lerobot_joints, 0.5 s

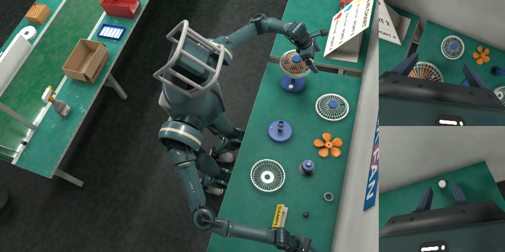R joints 58 54 -65 65 -121 40 23, 657 -455 55, 68 -6 -73, -10 -100 0, 46. L joints 57 62 -31 114 -116 102 41, 489 348 275, 50 6 -86, 11 -99 0, 110. Torso joints 386. Base. Camera 466 -595 1463, -32 36 -88, 92 34 -20
{"right_j1.pos": 57.9, "right_j2.pos": 53.7, "right_j3.pos": -65.5, "right_j4.pos": 65.2, "right_j5.pos": -120.9, "right_j6.pos": 39.6, "right_j7.pos": 22.6, "right_grip.pos": 42, "left_j1.pos": 57.4, "left_j2.pos": 61.7, "left_j3.pos": -30.6, "left_j4.pos": 114.3, "left_j5.pos": -115.8, "left_j6.pos": 101.9, "left_j7.pos": 41.3, "left_grip.pos": 100, "t1.pos": 386.2, "forward.pos": 0.0, "left.pos": 0.0, "turn_left.pos": 0.0}

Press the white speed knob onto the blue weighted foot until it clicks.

{"right_j1.pos": 58.2, "right_j2.pos": 49.1, "right_j3.pos": -65.6, "right_j4.pos": 57.4, "right_j5.pos": -118.9, "right_j6.pos": 37.1, "right_j7.pos": 18.0, "right_grip.pos": 42, "left_j1.pos": 57.5, "left_j2.pos": 61.7, "left_j3.pos": -30.6, "left_j4.pos": 114.3, "left_j5.pos": -115.7, "left_j6.pos": 101.9, "left_j7.pos": 41.3, "left_grip.pos": 100, "t1.pos": 386.1, "forward.pos": 0.0, "left.pos": 0.0, "turn_left.pos": 0.0}
